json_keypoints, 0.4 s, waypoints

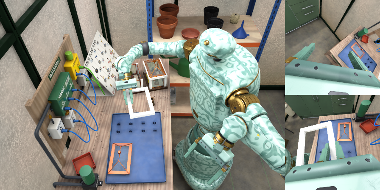R 529 -86 241, 13 74 -67, 99 -17 0, 19. L 416 432 363, 63 9 -77, 27 -96 11, 110. Base. Camera 708 756 1154, -20 -67 -71, -94 34 -5
{"right": {"points": [514.1, -174.4, 321.2, 510.2, -82.9, 241.2, 548.6, -89.4, 241.4]}, "left": {"points": [340.3, 421.0, 455.1, 433.4, 369.6, 369.6, 398.4, 494.0, 355.5]}, "base": [0.0, 0.0, 0.000]}

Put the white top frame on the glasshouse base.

{"right": {"points": [486.0, -319.0, 338.2, 491.2, -228.9, 258.4, 511.0, -232.3, 258.4]}, "left": {"points": [340.1, 420.9, 455.2, 433.2, 369.6, 369.6, 398.2, 494.0, 355.7]}, "base": [0.0, 0.1, 0.000]}
